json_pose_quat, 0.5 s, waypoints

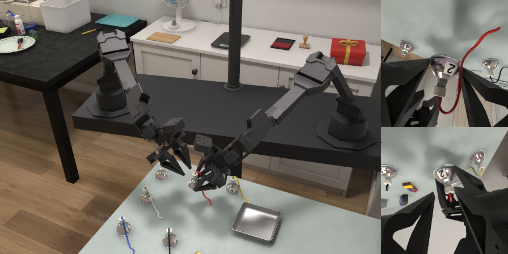R 501 -14 132, 23 71 -67, -95 31 0, 33. L 503 17 86, 18 -69 -71, 96 27 -2, 48. Camera 1384 277 914, -79 -24 -56, -27 96 -3
{"right": {"position": [0.501, -0.014, 0.132], "rotation": [0.330, -0.538, 0.738, 0.239], "gripper": 0.033}, "left": {"position": [0.503, 0.017, 0.086], "rotation": [0.299, 0.554, 0.739, -0.240], "gripper": 0.048}}

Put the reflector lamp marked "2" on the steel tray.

{"right": {"position": [0.489, -0.053, 0.171], "rotation": [0.279, -0.545, 0.764, 0.203]}, "left": {"position": [0.529, 0.121, 0.070], "rotation": [0.303, 0.523, 0.769, -0.208], "gripper": 0.038}}
